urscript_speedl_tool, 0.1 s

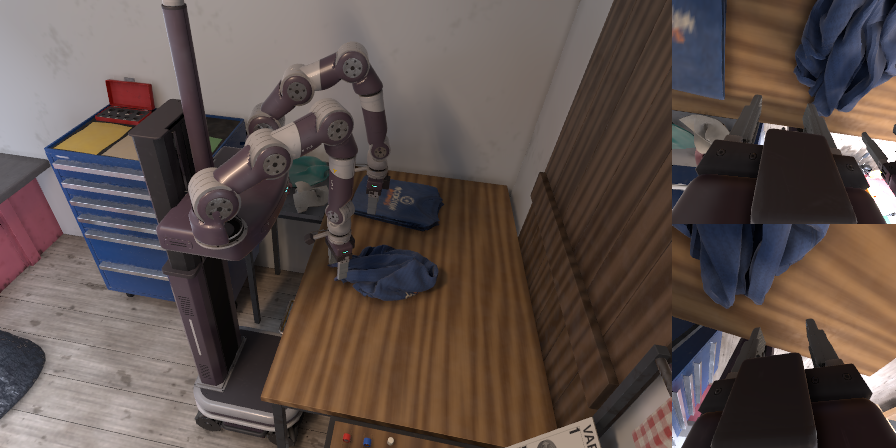R 35 942 933, 0 100 0, 38 0 -93, 60. L 155 873 1170, 0 100 0, -19 0 -98, 60. Base. Camera 1865, 2 64 77, 100 -3 0

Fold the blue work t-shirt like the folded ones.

speedl(in_tool([0.039, -0.057, 0.038, -0.02, -0.02, 0.61]), a=5) # right
rq_move(99) # right
speedl(in_tool([-0.056, 0.009, 0.030, 0.00, 0.00, 0.00]), a=5) # left
rq_move(91) # left
set_base([0.000, 0.000, 0.00])
